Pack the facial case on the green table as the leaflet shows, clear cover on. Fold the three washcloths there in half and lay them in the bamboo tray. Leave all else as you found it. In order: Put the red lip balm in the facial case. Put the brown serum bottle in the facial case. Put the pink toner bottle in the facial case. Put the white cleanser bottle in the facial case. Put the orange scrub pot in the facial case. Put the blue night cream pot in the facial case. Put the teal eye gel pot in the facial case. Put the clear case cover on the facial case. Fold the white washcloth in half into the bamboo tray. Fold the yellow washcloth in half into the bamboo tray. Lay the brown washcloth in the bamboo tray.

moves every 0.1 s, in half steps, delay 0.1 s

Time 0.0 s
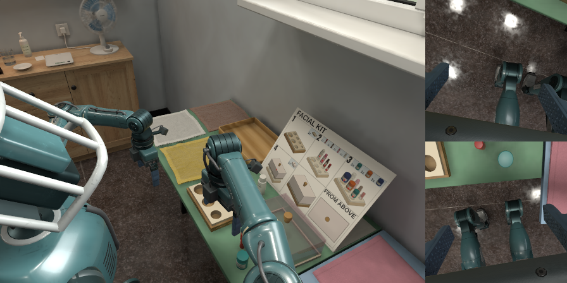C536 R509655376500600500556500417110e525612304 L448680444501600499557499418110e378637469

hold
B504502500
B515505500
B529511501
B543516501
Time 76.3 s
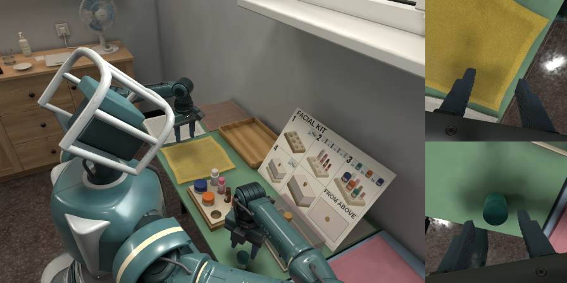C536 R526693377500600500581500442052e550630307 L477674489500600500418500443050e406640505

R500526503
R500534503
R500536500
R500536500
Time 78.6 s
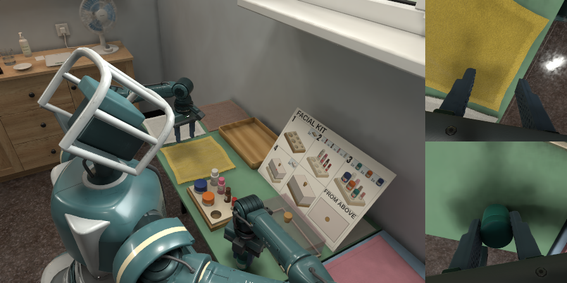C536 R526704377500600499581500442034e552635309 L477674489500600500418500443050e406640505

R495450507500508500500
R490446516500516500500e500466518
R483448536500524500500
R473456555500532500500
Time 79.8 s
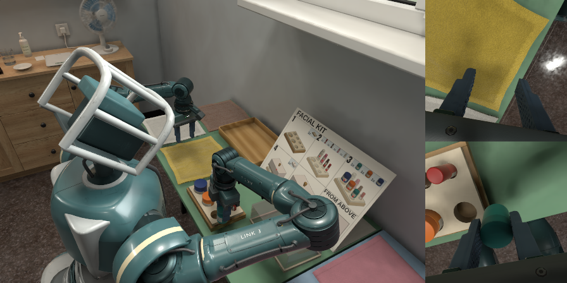C536 R511689409500600499537500407034e552621345 L477674489500600500418500443050e406640505

R478518548500520500500
R485522532501512502500
R493514517
hold
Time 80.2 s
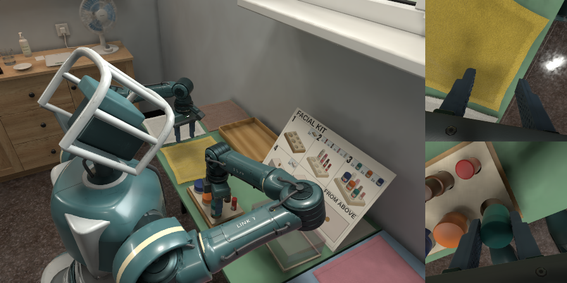C536 R507693418500600499525500403034e550623358 L477674489500600500418500443050e406640505

R500500500
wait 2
R501502502
R501504502
R501506502
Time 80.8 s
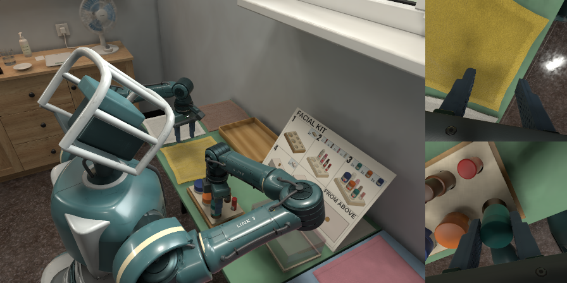C536 R507693418499600500525500403034e550623358 L477674489500600500418500443050e406640505

R501508502
R501508502
R500508500
R500508500
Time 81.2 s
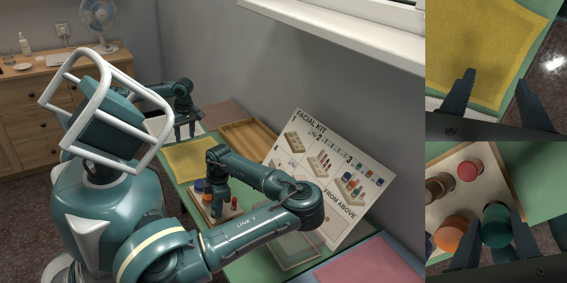C536 R507695419499600500525500403034e550624359 L477674489500600500418500443050e406640505

R500508500
R500508500
R500508500
R500508500
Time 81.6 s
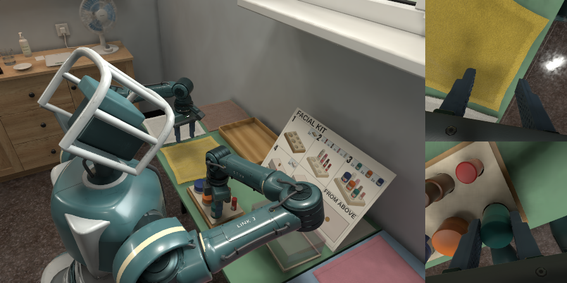C536 R507697419499600500525500403034e550625359 L477674489500600500418500443050e406640505

R500508500
R500508500
R500508500
R500508500
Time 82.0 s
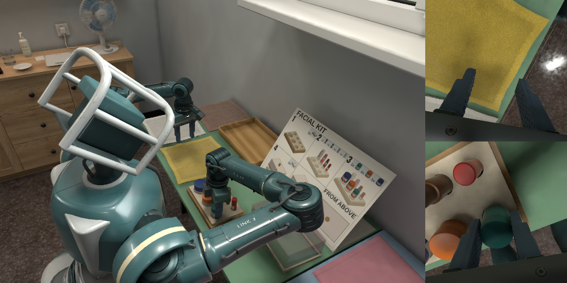C536 R507698419499600500525500403034e550626359 L477674489500600500418500443050e406640505

R498508501
R498508501
R500508500
hold
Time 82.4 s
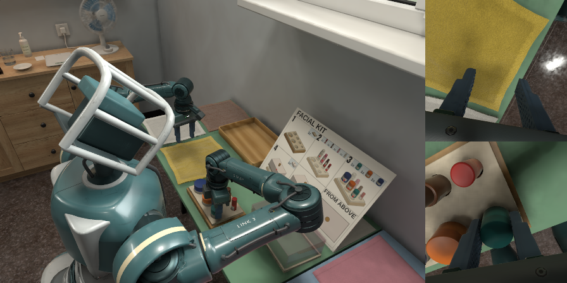C536 R507700419499600500525500403034e550627360 L477674489500600500418500443050e406640505

R500504500
R500504500
R500504500
R500504500
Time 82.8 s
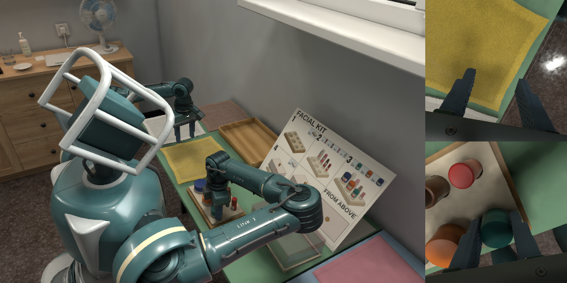C536 R507701419499600500525500403034e550628360 L477674489500600500418500443050e406640505

R500504500
R500506500
L500500500
R500500500
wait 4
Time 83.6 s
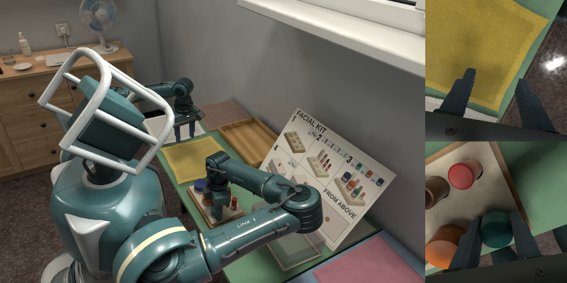C536 R507702419500600500525500403034e550628360 L477674489500600500418500443050e406640505

hold
R500500500500500500510
R500500500500500500509
hold
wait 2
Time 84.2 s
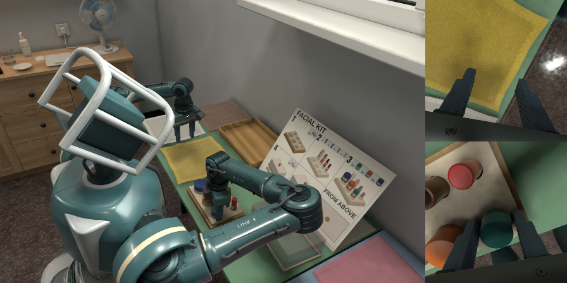C536 R507702419500600500525500403043e550628360 L477674489500600500418500443050e406640505

hold
R499484498
R499466498
R502444499
R506430498
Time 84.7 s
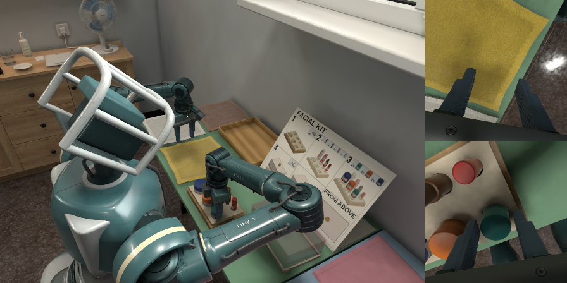C536 R507697419499600500525500403043e550626359 L477674489500600500418500443050e406640505

R526422490499496498500
R548422482500494497500
R563438477502494499500
R570458474500494500500
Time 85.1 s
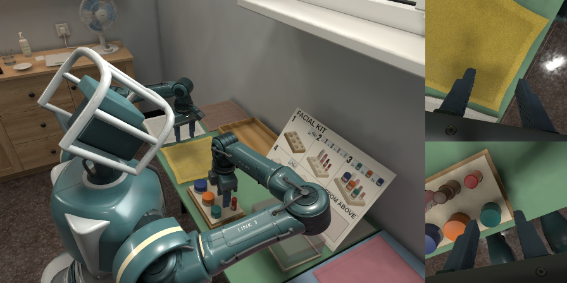C536 R514681416501600500528500404043e550620353 L477674489500600500418500443050e406640505

R578474474500492500500e508498442
R586478473500492500500
R591480471500494500500
R596484470500494500500
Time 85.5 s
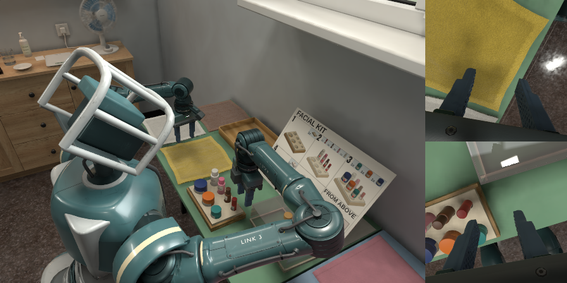C536 R531675411500600500533500405043e552619340 L477674489500600500418500443050e406640505

R594490471500494500500
R593494472499494498500
R584502475499494498500
R575510477500494500500e500508476
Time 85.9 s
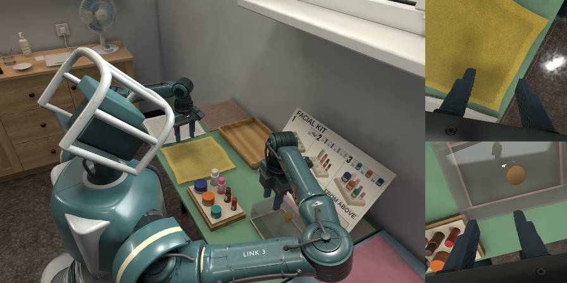C536 R550673404500600500536500407043e554622330 L477674489500600500418500443050e406640505

R556518483
R539518490500498497500
R519514494
hold
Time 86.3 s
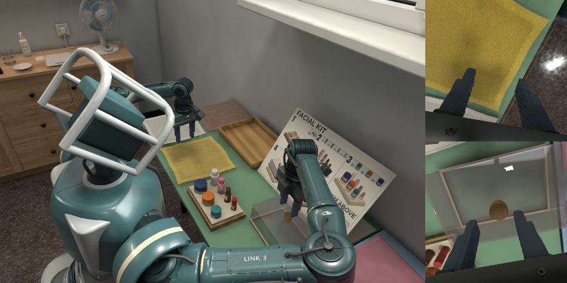C536 R561677401500600500539500408043e554625326 L477674489500600500418500443050e406640505

R500500500500500500500
hold
R500502500
R499508498
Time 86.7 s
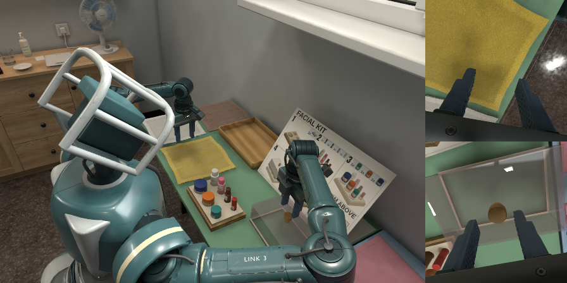C536 R561677401500600500539500408043e554625326 L477674489500600500418500443050e406640505

R499516498
R502526499
R502532499
R500536500
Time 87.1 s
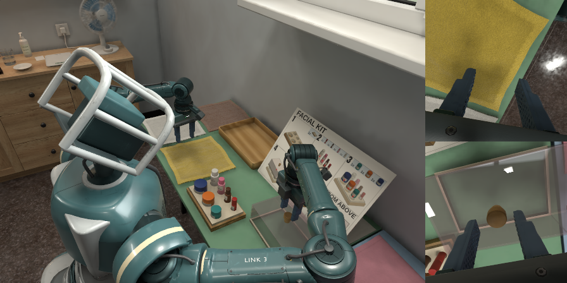C536 R561681400501600500539499408043e554626326 L477674489500600500418500443050e406640505

R499536498
R500530500
R500520500
R500510500
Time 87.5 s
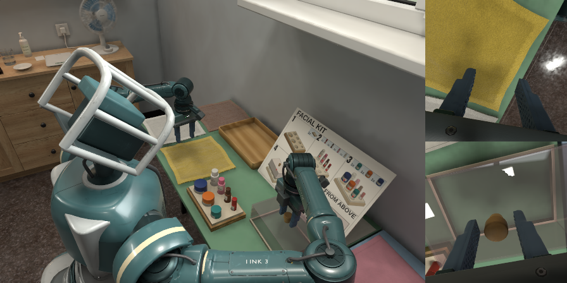C536 R561688400500600500539500408043e555629326 L477674489500600500418500443050e406640505

R500504500
hold
hold
R500500500500500500493
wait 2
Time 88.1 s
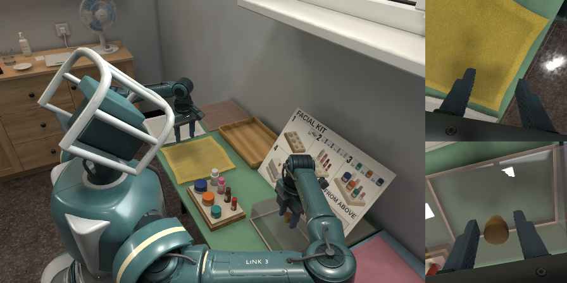C536 R561688400501600500539500408043e555630326 L477674489500600500418500443050e406640505

R500500500500500500493
hold
R500500500500500500493
hold
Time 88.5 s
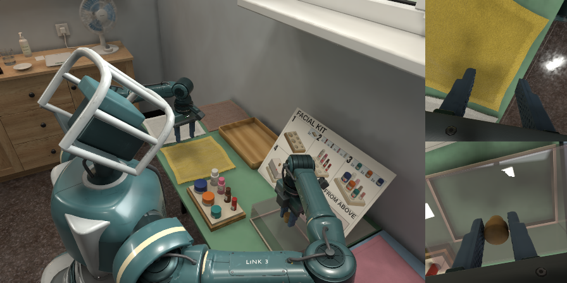C536 R561689400501600500539500408029e555630326 L477674489500600500418500443050e406640505

R500500500500500500493
hold
R500500500500500500493
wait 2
R500488500
R500474500
R500454500
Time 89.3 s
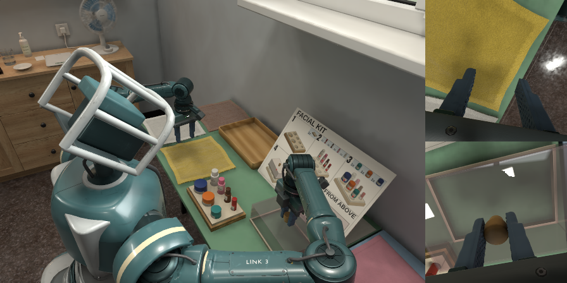C536 R561687400500600500539499408025e555630326 L477674489500600500418500443050e406640505

R497438500
R494426500
R490422501e491464502
R487426503e491464505
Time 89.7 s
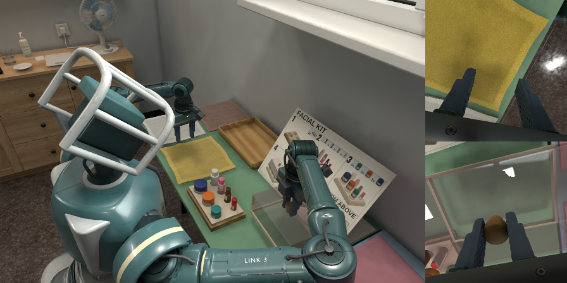C536 R560675400500600500539500408025e554626326 L477674489500600500418500443050e406640505

R481434506500498500500e492468509
R468448515e493474517
R454460527500498500500e494476527
R441472536500496500500e495478536
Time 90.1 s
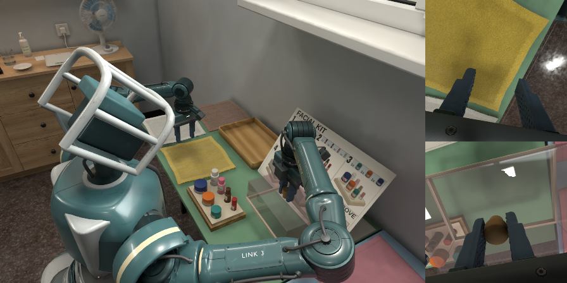C536 R555662402500600500540500408025e552619328 L477674489500600500418500443050e406639505

R433478542e493478543
R433486542500498500500e493480546
R438494541500498500500e493484546
R439498540e491486545
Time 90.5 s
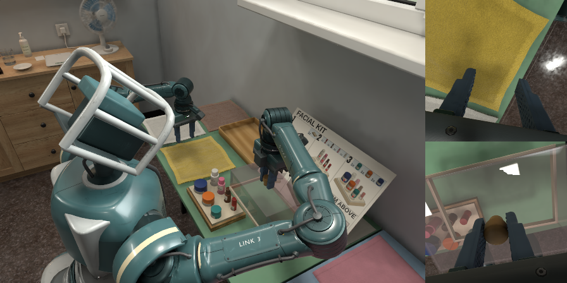C536 R542658411500600500541500409025e551614336 L477674489500600500418500443050e406640505

R439500540500498500500e488488547
R439500543e486488552
R439500543500498500500e485488553
R439500543500496500500e483488554
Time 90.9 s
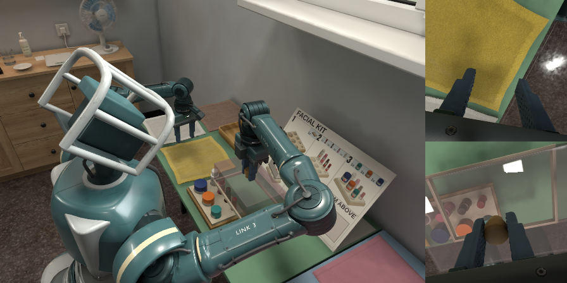C536 R529659420501600500542499409025e549612346 L477674489500600500418500443050e406640505

R439502543e481490554
R440502544e478490554
R442500543500498500500
R445502540
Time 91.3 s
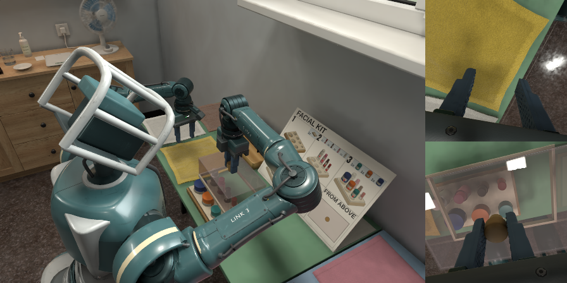C536 R517659429501600500544499410025e545610358 L477674489500600500418500443050e406639505

R451504538
R462506530
R475506519501498502500
R487504509
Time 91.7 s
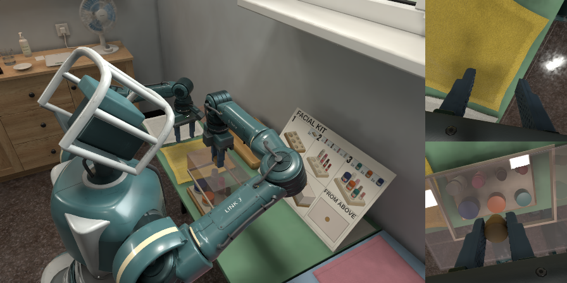C536 R507661436501600500545499411025e540609368 L477674489500600500418500443050e406639505

hold
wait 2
R500502500
R501508502
R501516502
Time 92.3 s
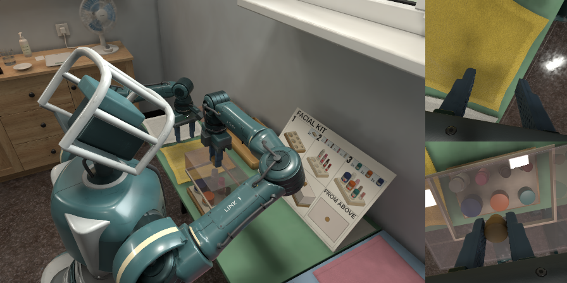C536 R506661437500600500545500411025e539609369 L477674489500600500418500443050e406639505

R501522502
R500526500
R500528500
R500528500
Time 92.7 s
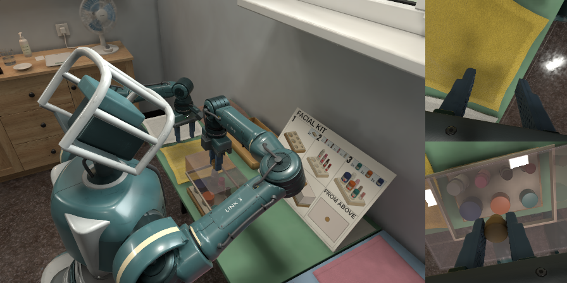C536 R506666437500600500545500411025e540612370 L477674489500600500418500443050e406639505

R500528500
R500528500
R500528500
R500528500e500506503
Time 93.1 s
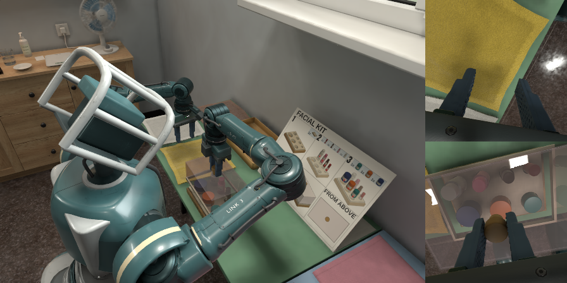C536 R506672437500600500545500411025e541615370 L477674489500600500418500443050e406639505

R500524500
R500518500
R500512500
R500506500
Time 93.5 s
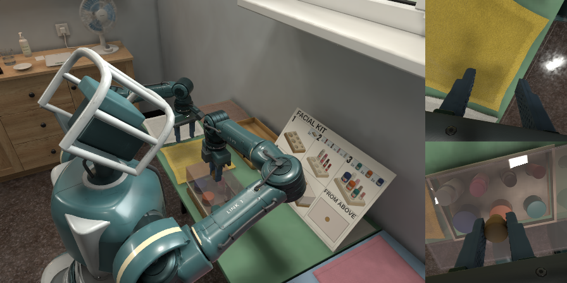C536 R506678437500600500546500411025e541616371 L477674489500600500418500443050e406640505

hold
hold
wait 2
R499500498
R499502498
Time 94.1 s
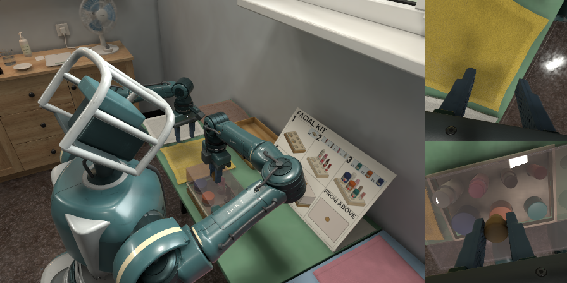C536 R506679437500600500546500411025e541617371 L477674489500600500418500443050e406640505

R499504498
R500504500
R500504500
R500504500
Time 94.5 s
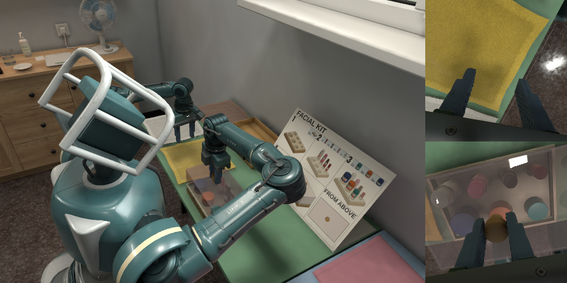C536 R506680437500600500546500411025e542617371 L477674489500600500418500443050e406640505

R500506500
R500506500
R500504500
R500504500
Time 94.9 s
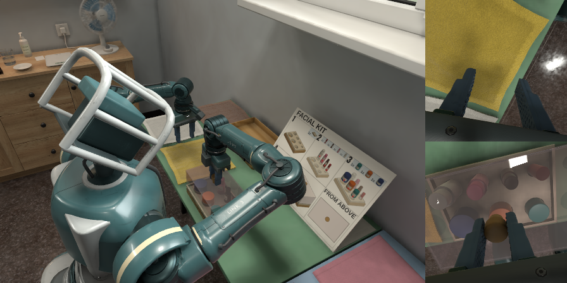C536 R506681437500600500546500411025e542618371 L477674489500600500418500443050e406640505

hold
R500502500
R500502500
hold
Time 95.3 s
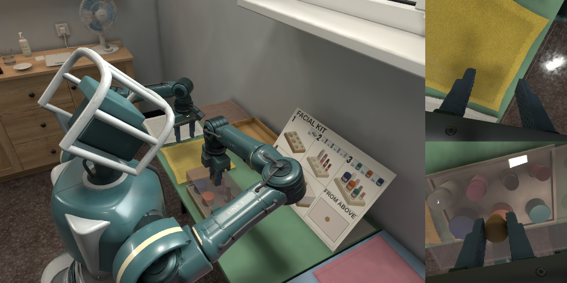C536 R506682437500600500546500411025e542618371 L477674489500600500418500443050e406640505

R500502500
R500502500
R500504500
hold
R500498500
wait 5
R500498500500500500523
R500500500
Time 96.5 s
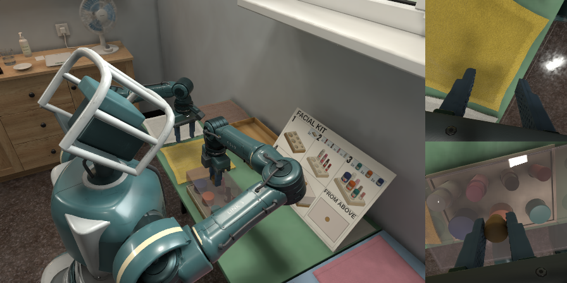C536 R506682437500600500546500411025e542619371 L477674489500600500418500443050e406640505

hold
hold
hold
hold
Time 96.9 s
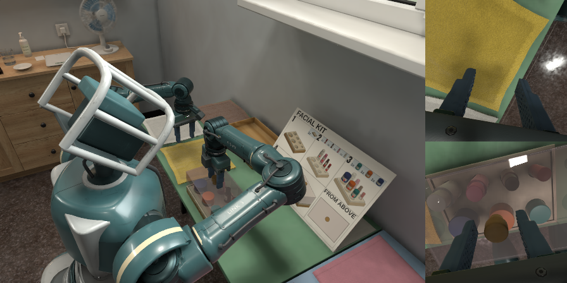C536 R506682437500600500546500411048e542618371 L477674489500600500418500443050e406640505

R499482498
R499464498500502500500
R500452500500506500500
R500456500500510500500
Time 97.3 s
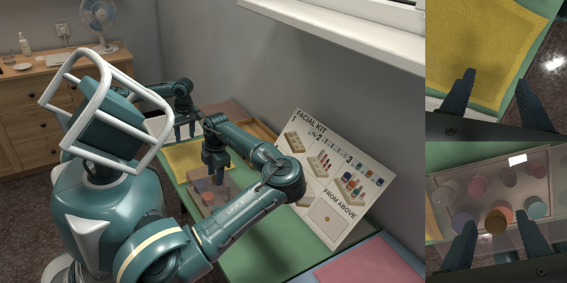C536 R506678437500600500545500411048e542617371 L477674489500600500418500443050e406640505

R498464501500520500500
R496476501500532500500
R494486502500536500500
R494490502498538501500
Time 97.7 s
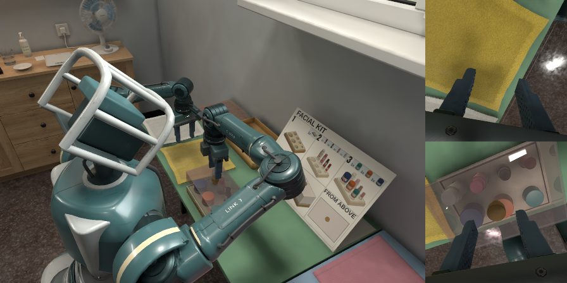C536 R506671437500600500529500404048e540613370 L477674489500600500418500443050e406640505

R493492504498538501500
R493494504500538500500
R491498502500536500500
R493500501500536500500
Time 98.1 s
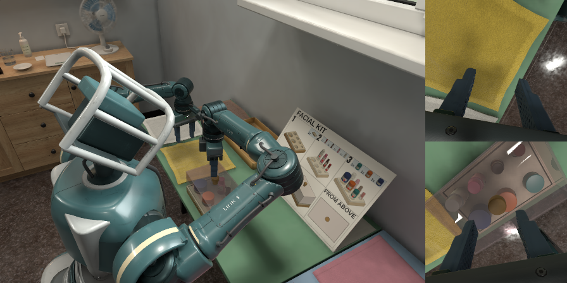C536 R504669438500600500502500400048e539611371 L477674489500600500418500443050e406640505

R494500502500536500500e489484502
R494500502500538500500
R494498502500538500500
R494500502500536500500
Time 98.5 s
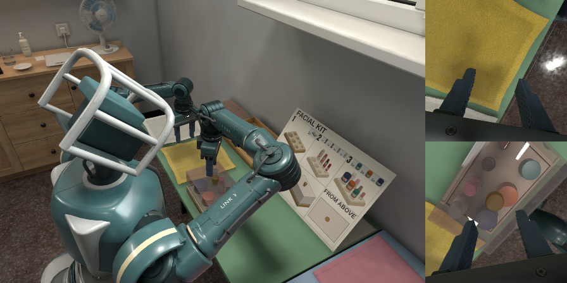C536 R503669438500600500475500403048e537608371 L476674489500600500418500443050e406640505

R493500504500536500500
R491500502500538500500
R493500501500538500500
R494500500500536500500
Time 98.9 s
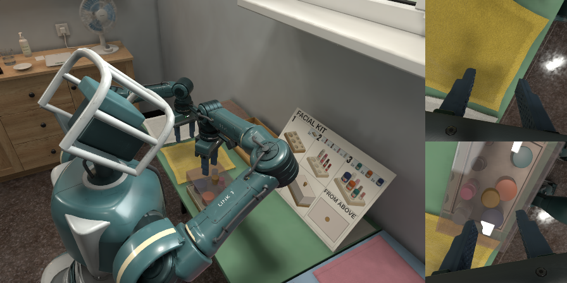C536 R501669439500600500450500413048e535606372 L477674489500600500418500443050e406640505

R493500501500536500500
R491500502500536500500
R493500501500536500500
R494500502500532500500
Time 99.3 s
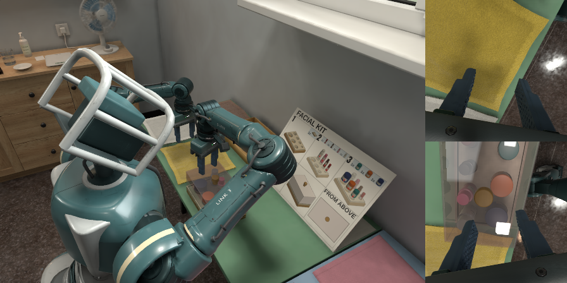C536 R500669439500600500429500429048e533604372 L477674489500600500418500443050e406640505

R496500501500524500500
R496500501500516500500
R497500500500510500500
hold
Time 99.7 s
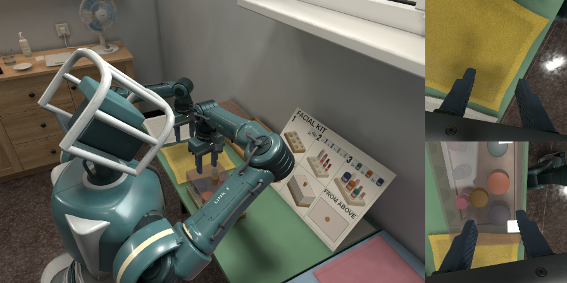C536 R499669439500600500419500442048e532602372 L477674489500600500418500443050e406640505

hold
hold
B500501500
B501504499
B502508498
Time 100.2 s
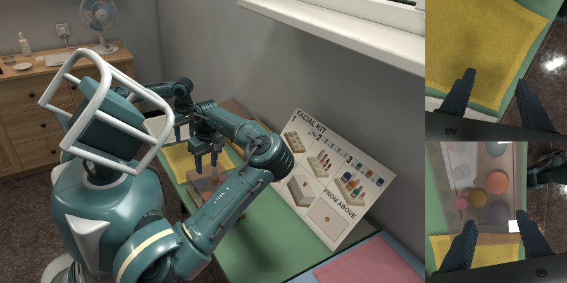C536 R499669439500600500418500442048e532602373 L476674489500600500418500443050e406640505

B502511498
B503514498
B504517497
B504520496
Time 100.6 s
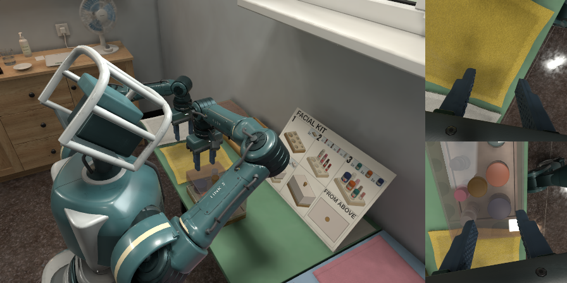C536 R497669443500600500418500443048e530602376 L475674494500600500417500444050e405640509

B505522496
B505525495
B506527495
B506530494
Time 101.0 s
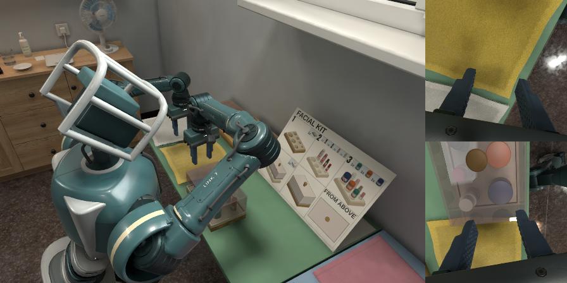C536 R494669452500600500417500444048e527602383 L473674502500600500417500445050e403640518

B507532494
B507534493
B508535493
B508537493
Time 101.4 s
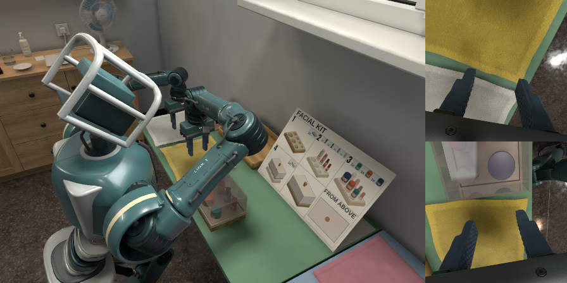C536 R490669463500600500416500445048e522602394 L470674514500600500416500446050e401640531

B509538493
B509539493
B509540493
B509541492
